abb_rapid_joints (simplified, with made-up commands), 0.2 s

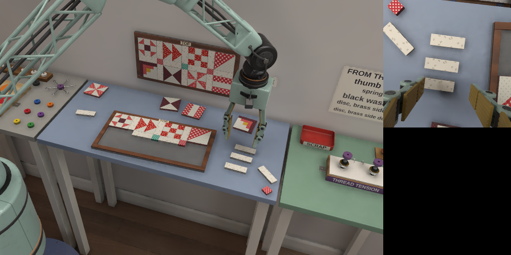R joints 57 43 88 0 50 125, 500 -714 70, -1 2 -100, 3 100 2, 88. Torso joints 57. Base. Camera -482 -810 972, 72 20 -67, 30 -95 3
MoveAbsJ [56.7,43.5,87.9,0.2,50.0,125.2], v10, fine, tool0;
g_MoveTo 87.8;
Set_torso [56.5];
Set_base [0.0,0.0,0.0];

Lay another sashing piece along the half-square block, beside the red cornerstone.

MoveAbsJ [57.0,44.7,86.7,-0.2,48.4,125.7], v150, fine, tool0;
Set_base [0.0,-0.1,0.0];
